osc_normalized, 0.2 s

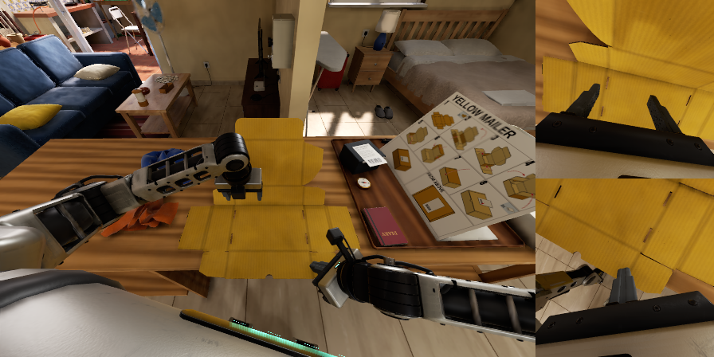R 262 -72 851, 28 38 -88, 81 -59 0, 0. L 393 161 905, 17 4 -98, 24 -97 0, 82. Base. Head 14 50. Camera 115 18 1347, 63 15 -76, 24 -97 0

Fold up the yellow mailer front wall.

[0.000, 0.000, 0.000, 0.000, 0.000, 0.000, 1.00, 0.039, -0.137, -0.189, -0.001, 0.011, 0.000, -0.55, 0.000, 0.000, 0.000, 0.000, 0.000]
